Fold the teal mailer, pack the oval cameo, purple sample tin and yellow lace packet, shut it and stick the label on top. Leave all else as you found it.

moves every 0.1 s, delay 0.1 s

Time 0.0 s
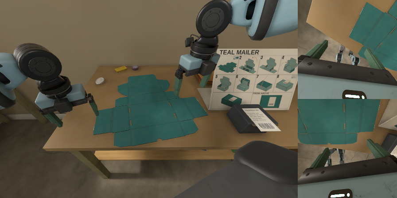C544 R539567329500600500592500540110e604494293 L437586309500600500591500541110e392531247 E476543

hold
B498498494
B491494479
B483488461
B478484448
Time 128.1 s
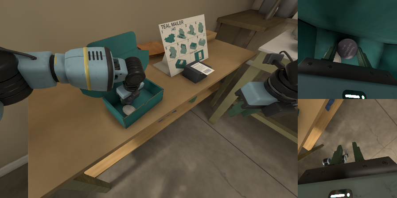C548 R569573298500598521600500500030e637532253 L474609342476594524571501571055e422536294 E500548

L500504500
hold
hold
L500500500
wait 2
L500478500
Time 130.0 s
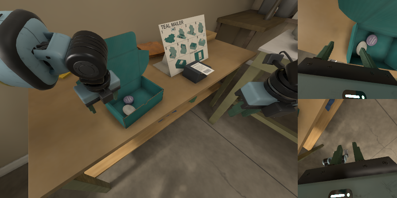C548 R569574298500598521600500500030e637532253 L458582311481596520571500570077e395520280 E500548

L470502462498501499500e464502472
L464502472498503499500e461506466
L457502483499505499500e459512459
L452503492499506500500e460517455
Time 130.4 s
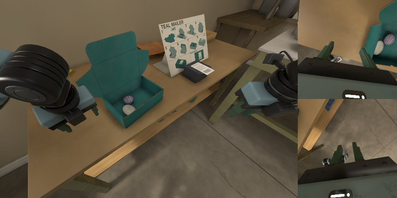C548 R569573298500598520600500500030e637532252 L445582294483597519573500569077e379521268 E500548

L449503498500507501500e463520451
L447503501500508501500e467522447
L447503502501508501500e473522446
L447503502501508501500
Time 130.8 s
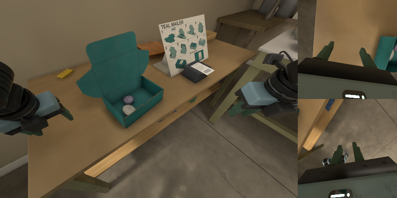C548 R569573298500598520600500500030e637532252 L423583292486597520580499560077e362530246 E500548

L447503502501508501500
L447503502501508501500
L447503502501508501500
L447503502500509501500
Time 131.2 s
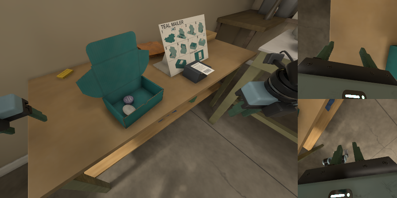C548 R569573298500598521600500500030e637532252 L400584293488596524586499550077e355540223 E500548

L447503503500509501500
L447503503501508501500
L447503502501508501500e502511478
L447503502501508501500e502511485
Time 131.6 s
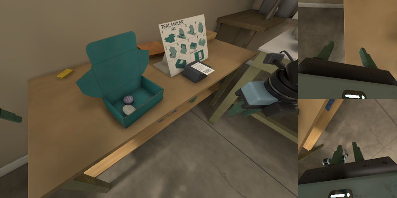C548 R569573298500598521600500500030e637532252 L376586294490596526592499539077e355546209 E500548

L448503502501508501500
L448503502501509501500
L448503502501509501500
L447503502501508501500
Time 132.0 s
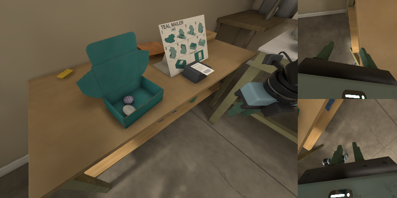C548 R569574298500598521600500500030e637533253 L353588295493596528596499527077e355549204 E500548

L448503503501508501500
L448502503501508501500
L448502503501508501500e500497516
L448503503502509501500
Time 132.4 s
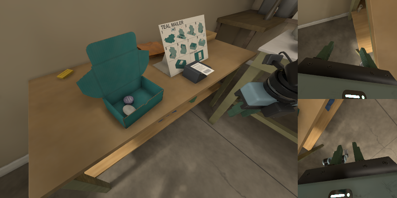C548 R569574298500598521600500500030e637533253 L330589296496595530599499515077e355547206 E500548

L452502503502508501500
L470501501501505501500
L490500501
hold
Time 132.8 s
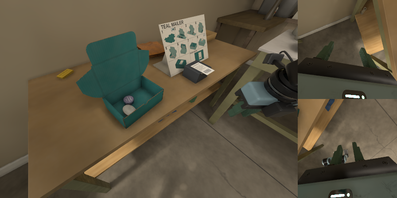C548 R569573298500598521600500500030e637532252 L310590296499595533600499504077e355544215 E500548

hold
hold
hold
B503500496
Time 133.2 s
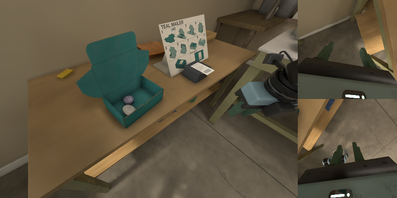C548 R569573298500598521600500500030e637532252 L310590296499595533600500504077e355544215 E500548

B511501484
B521503468
L500501504499500500500 B531504453
B539504441
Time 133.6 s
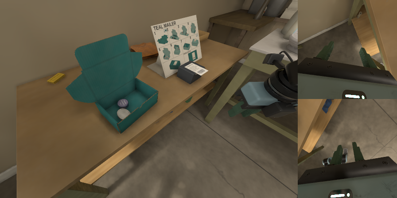C548 R569573298500598521600500500030e637532253 L310590296499594533600500504077e355544216 E500548

B544504434
B545503433
B543503436
B538503443
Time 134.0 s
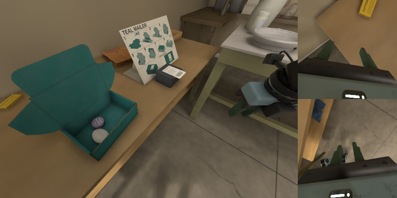C548 R569573298500598521600500500030e636532253 L310590296499595532600500504077e355544209 E500548

B530503454
B520502469
B508501486
hold
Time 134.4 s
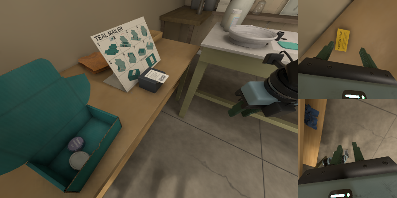C549 R569573298500598520600500500030e637532252 L310590296499595532600500504077e355544214 E500548

hold
hold
hold
hold
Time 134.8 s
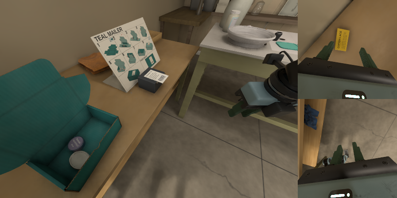C548 R569573298500598520600500500030e637532252 L310590296499595532600500504077e355544215 E500548

hold
hold
hold
L495514503500499500500
L490528506500498500497
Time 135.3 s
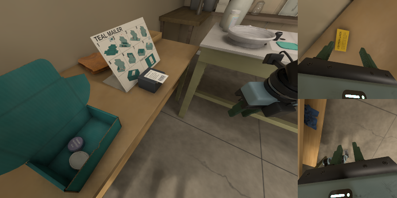C548 R569573298500598521600500500030e637532252 L310590296499595532600500504077e355544215 E500548

L488534507500498500500
L490531507501498500497
L494525504
L497519501
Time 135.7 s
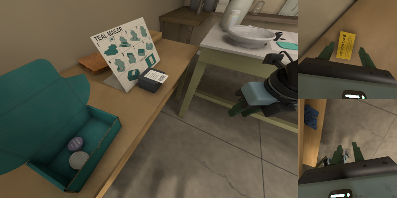C548 R569573298500598521600500500030e637532252 L305605299498595533600500507072e355543222 E500548

L499516500
L500514501
L501509500
hold
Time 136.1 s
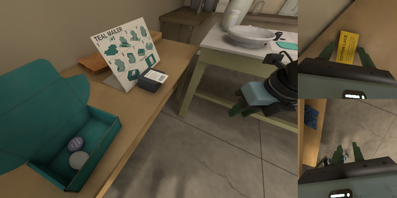C548 R569573298500598521600500500030e637532252 L305611299498594533600500507072e355544224 E500548

hold
L500500500500500500497
hold
L500500500500500500497
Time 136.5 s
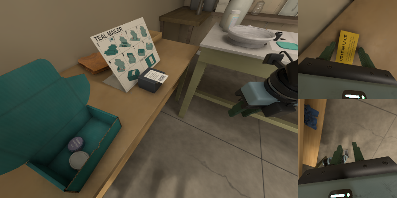C548 R569573298500598521600500500030e637532252 L305611299497594533600500507069e355544223 E500548

hold
L500500500500500500497
hold
L500500500500500500497
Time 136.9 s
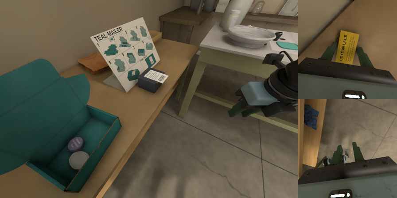C548 R569573298500598521600500500030e637532252 L305611299497594533600500507063e355544223 E500548

hold
L500500500500500500497
hold
L500500500500500500497
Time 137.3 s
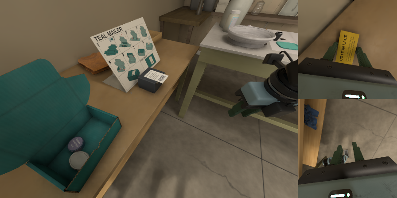C548 R569573298500598521600500500030e637532252 L305611299497594533600500507057e355544223 E500548

hold
L500500500500500500497
hold
L500500500500500500497
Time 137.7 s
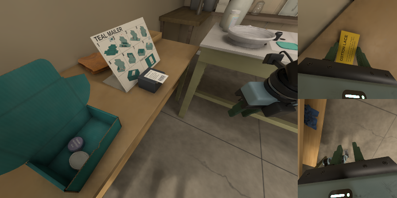C548 R569573298500598521600500500030e637532252 L305611299497594533600500507049e355544223 E500548

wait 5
L500500499
hold
hold
hold
L500491500
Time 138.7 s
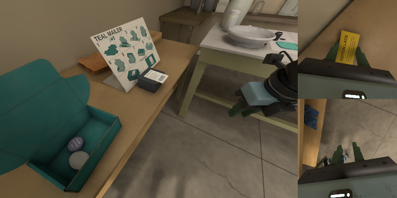C548 R569573298500598521600500500030e637532252 L305611299497594533600500507049e355544223 E500548

L500480500
L500472499
L500467499
L500466500
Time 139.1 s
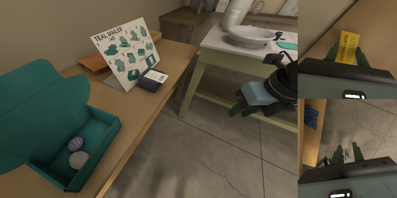C548 R569573298500598521600500500030e637532253 L305602299497594533600500507049e355543221 E500548

L500469500
L500481500
L500493500
hold
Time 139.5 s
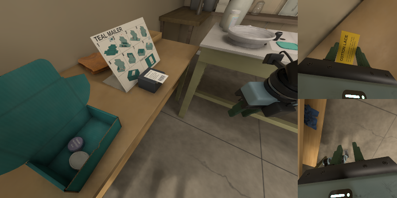C548 R569573298500598521600500500030e637532253 L305591299497594533600500507049e355542221 E500548

hold
hold
B499498503
B499495508
B498492514
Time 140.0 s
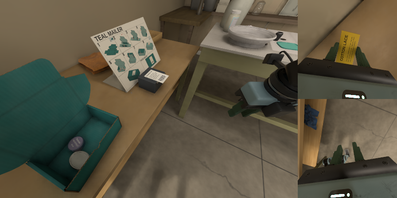C548 R569573298500598521600499500030e637532252 L305591299498594533600500507049e355542221 E500548

B498488520
B497485526
B496482531
B496479535
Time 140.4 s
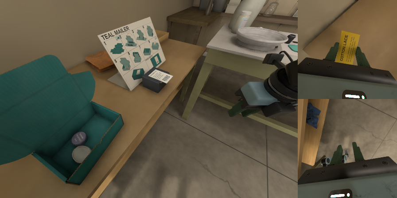C548 R569573298500598520600499500030e637532252 L305591299498594533600500507049e355542221 E500548

B496476540
B495473545
B495470549
B495468553
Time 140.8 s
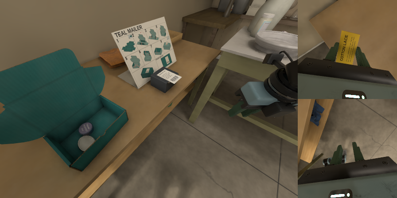C548 R569573298500598520600499500030e637532250 L305591299498594533600500507049e354542224 E500548

B494467556
B494465559
B494464561
B494462563
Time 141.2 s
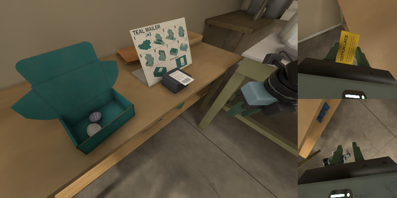C548 R569573298500598520600499500030e637532250 L305591299498594533600500507049e354542225 E500548

B494462564
B494461566
B494461566
B494461565
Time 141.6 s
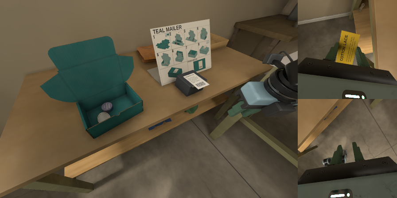C548 R569573298500598520600499500030e637532250 L305591299498594533600500507049e354542225 E500548

B494461565
B494462564
B494463562
B494464559
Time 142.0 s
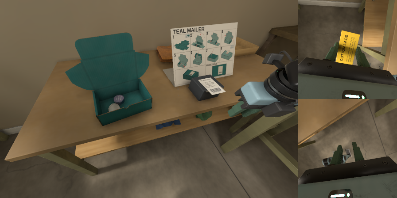C548 R569573298500598520600500500030e636532250 L305591299498594533600500507049e354542225 E500548

B494466557
B494468554
B495470551
B495473547
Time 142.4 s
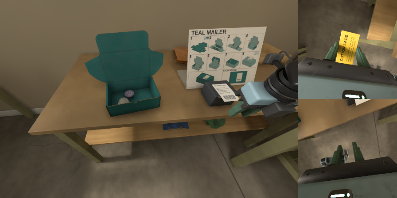C548 R569573298500598520600500500030e637532250 L305591299498594533600500507049e354542224 E500548

B496475542
B496478537
B496481532
B497484527
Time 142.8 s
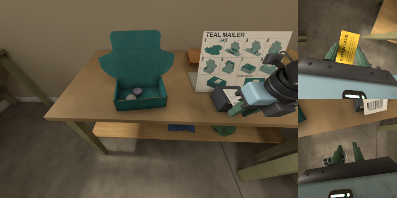C548 R569573298500598520600500500030e637532251 L305591299497594533600500507049e354542223 E500548

B497487522
B498490516
B499494511
hold
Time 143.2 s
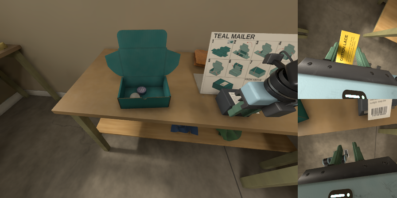C548 R569573298500598521600500500030e637532252 L305591299497594533600500507049e355542222 E500548

hold
hold
hold
hold
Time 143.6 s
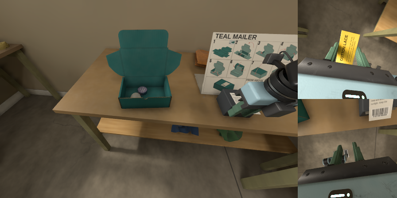C548 R569573298500598521600500500030e637532252 L305591299498594533600500507049e355542221 E500548

L522498507
L543497513
L551496515
L551496515
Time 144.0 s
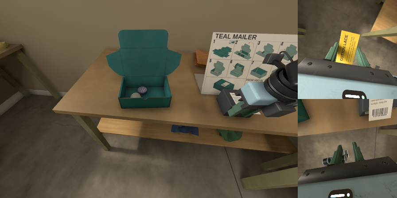C548 R569573298500598521600500500030e637532252 L317590302497594533600500507049e355543217 E500548

L551497516500501500500
L551497516
L552496516
L551496515
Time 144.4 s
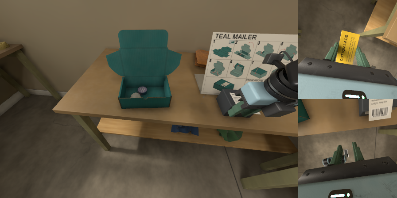C548 R569573298500598520600500500030e637532253 L342588311497594533600501507049e355543217 E500548

L551497515
L551496516
L551496516
L551497516499501500500
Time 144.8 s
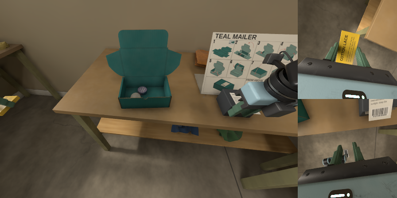C548 R569573298500598521600499500030e637532253 L362587317498594533600500507049e355542221 E500548

Re500500499 L551497516e505490526
Re500500499 L551497515e506488527
L551496516e508489528
L551497516e510490531
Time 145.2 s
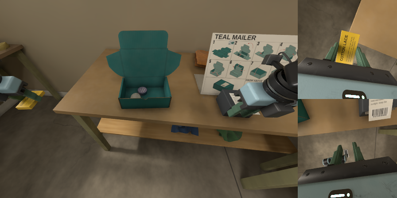C548 R569574298500598521600500500030e637533253 L384586324498595532600501506049e357538233 E500548

L551496516500501500500e513489534
L551496516e515489534
L551497515e518489535
L551496515
